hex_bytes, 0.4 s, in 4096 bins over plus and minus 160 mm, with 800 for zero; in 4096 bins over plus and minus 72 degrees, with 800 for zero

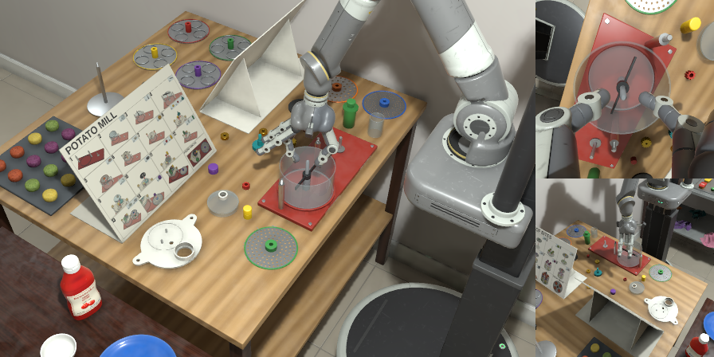R 107 1234 1268, -7 99 -15, -97 -4 23, 39, tips 0 -32 176, 30 125 157, 0 30 178, -30 124 158. Camera 1373, 0 72 69, 100 0 0

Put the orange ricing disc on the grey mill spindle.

80E801789800800800BDF8008008008008008008008008008007EF806
